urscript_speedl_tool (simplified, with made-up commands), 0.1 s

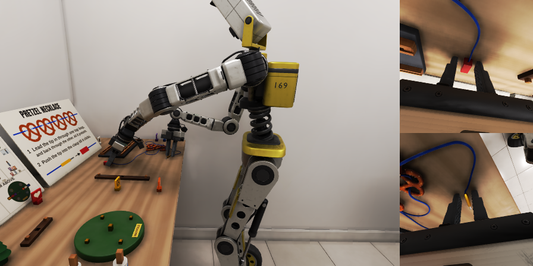R -137 414 1050, -11 96 -24, 91 0 -41, 21. L -394 413 927, -51 86 -5, 10 0 -99, 33. Base. Camera 1208, 1 27 96, 100 -4 0

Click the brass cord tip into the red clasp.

right: speedl(in_tool([0.000, 0.000, 0.000, 0.00, 0.00, 0.00]), a=5)
right: rq_move(243)
left: speedl(in_tool([0.000, 0.000, 0.000, 0.00, 0.00, 0.00]), a=5)
left: rq_move(254)
set_base([0.000, 0.000, 0.00])
